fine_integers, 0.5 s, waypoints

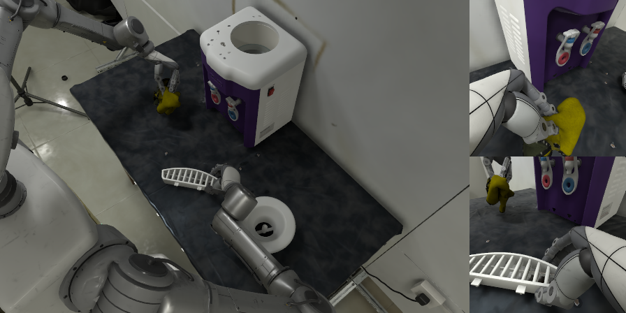R 481 -27 28, -21 53 -82, 93 36 0, 40, tips 14 21 134, 25 79 136, 7 76 135, -11 72 132. L 618 289 127, -44 -38 -81, -84 48 23, 3, tips 16 -34 135, 26 -51 135, 5 -55 138, -11 -47 130. Base. Camera 100 -424 1088, 41 32 -85, 64 -77 1
48105,-2657,2844,-14663,-21488,-4616,3999,1376,2133,13422,2535,7919,13552,694,7585,13523,-1133,7165,13163,61776,28877,12673,13389,-21355,1231,345,1569,-3378,13529,2582,-5143,13486,514,-5543,13766,-1115,-4725,12956,0,0,0

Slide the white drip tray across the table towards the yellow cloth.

48111,-2639,2833,-14654,-21485,-4633,2534,1179,4051,13020,2416,6809,13343,679,7047,13344,-1122,6884,13046,66320,36355,13073,10196,-27400,486,0,2059,-7431,11648,1875,-3232,12507,554,-4089,12991,-1113,-4686,12938,5,-7,0
